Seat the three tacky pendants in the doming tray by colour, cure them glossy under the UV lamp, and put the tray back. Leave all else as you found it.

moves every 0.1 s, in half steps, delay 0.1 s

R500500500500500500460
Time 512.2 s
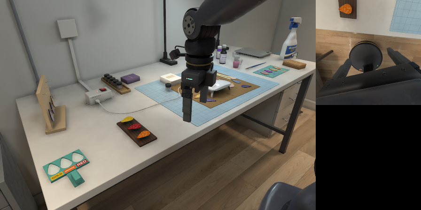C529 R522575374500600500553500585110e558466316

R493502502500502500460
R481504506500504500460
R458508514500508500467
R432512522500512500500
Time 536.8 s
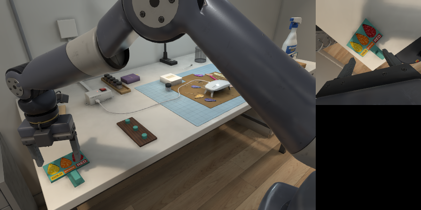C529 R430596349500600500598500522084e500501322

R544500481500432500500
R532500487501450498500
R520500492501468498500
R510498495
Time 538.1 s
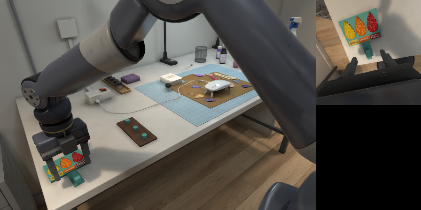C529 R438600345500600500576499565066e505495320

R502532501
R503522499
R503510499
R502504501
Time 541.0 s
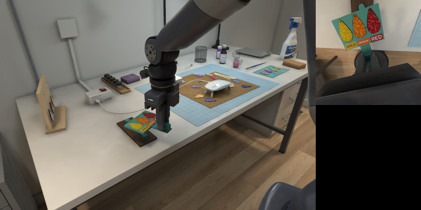C529 R498589376499600499557501582015e541474329

R600500549502488501500
R600500549502490501500
R598498547501490498500
R595498546501488498500
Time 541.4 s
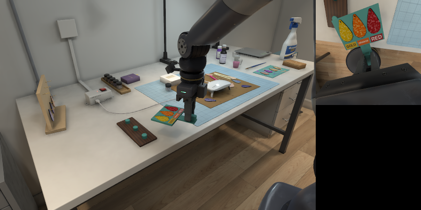C529 R523589388499600500549500587015e550473333

R581498541501490498500
R565500534501492498500
R545500523
R527500513500498500500
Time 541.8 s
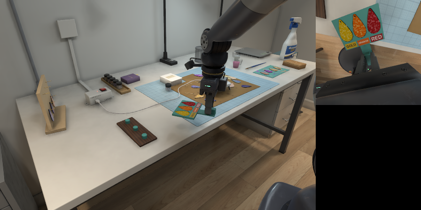C529 R538589396500600500543500590015e557474337

R513498506
R504498501
hold
hold
hold
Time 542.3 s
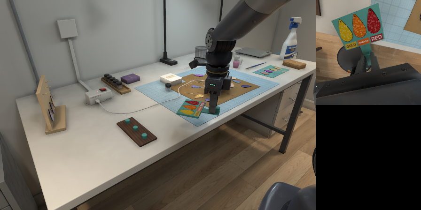C529 R542589398500600500543500590015e558474338

hold
R498500499
hold
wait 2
B501496500
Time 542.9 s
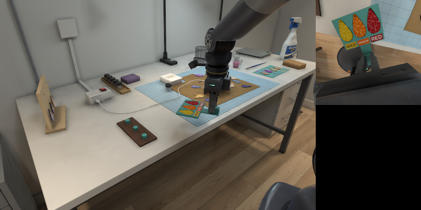C529 R541589398500600500543500590015e558474338

B502485500
B505470500
B507457500
R501500503 B509448500
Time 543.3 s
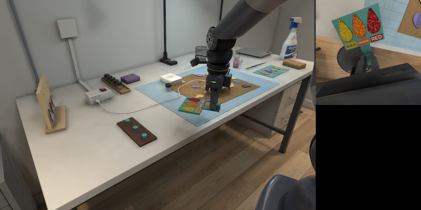C529 R544589403500600500543500590015e560474343

B509446500
B508449499
B507457499
B505470500
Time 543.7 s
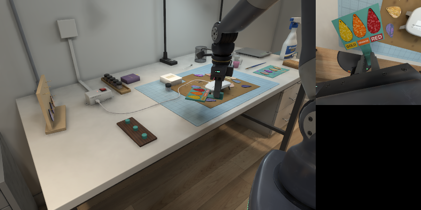C529 R554589428500600500543500590015e569474365

B503485500
hold
hold
hold
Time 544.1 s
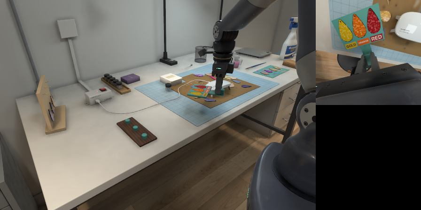C529 R556589433500600500543500590015e572474373

hold
hold
hold
R515500501500506500500
R533500502500514500500
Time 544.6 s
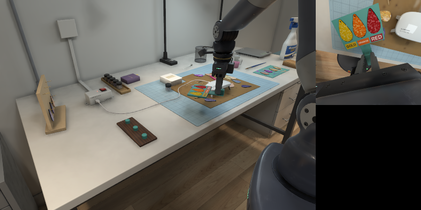C529 R556589433500600500543500590015e572474372

R561500505500526500500
R584500508500536500500
R599502511500542500500
R602504510500542500500
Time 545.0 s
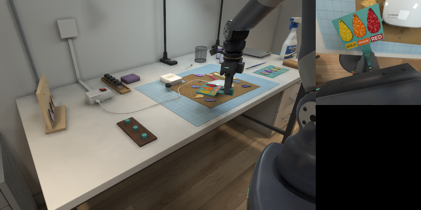C529 R568590434500600500559500581015e577474373

R596510510501540498500
R585520511501536498500
R555542512501526498500
R522558511500512500500
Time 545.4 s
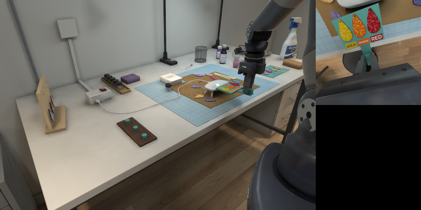C529 R586591437500600500578500563015e586475376

R496556518
R483544526502500501500
R474524534
R472508541
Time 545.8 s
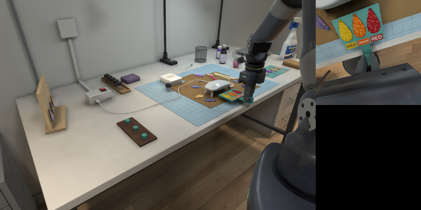C529 R591603440500600499583500555015e587481386

R471500545
R469498544
R471500543
R475500538
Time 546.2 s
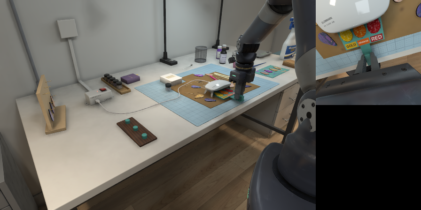C529 R584605449500600500583500556015e583486391

R484502522
R492504510
hold
R500500500
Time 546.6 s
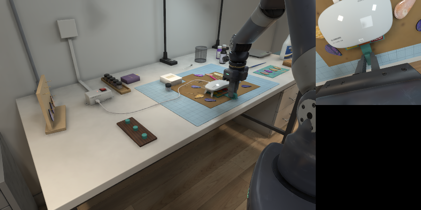C529 R580606456500600500583500555015e582489395

hold
hold
R500498500500500500512
hold
hold
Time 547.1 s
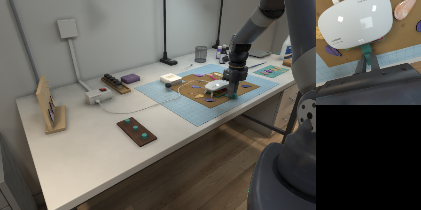C529 R580606456500600500583500556015e582489395

hold
hold
hold
R501486498500502500500
R501468498500508500540
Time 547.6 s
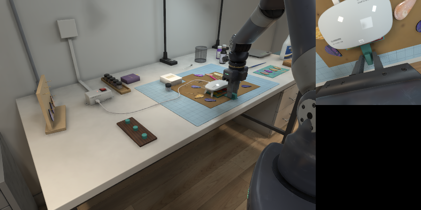C529 R580606457500600500583500556027e582489395

R501450498500530500540
R500442500500556500540
R498448508500574500540
R494460519500582500540
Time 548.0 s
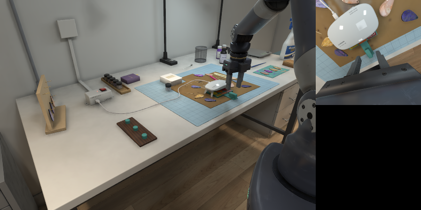C529 R580595457500600500596500528051e582485390

R489476532500582500536
R488488542500582500500
R487498553500584500500
R486502556500582500500
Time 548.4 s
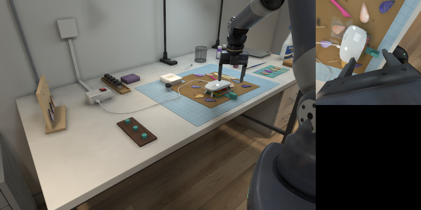C529 R578590463500600500597500475083e581486392

R485504554500578500500
R486502548500570500500
R491502535500552500500
R493500521502532501500
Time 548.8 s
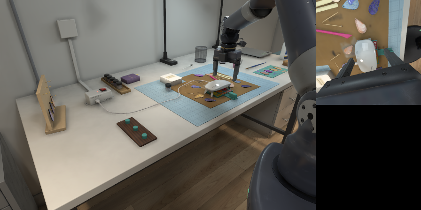C529 R574591476500600499564499423092e579494400

R497498510502516501500
hold
R501500498
hold
hold
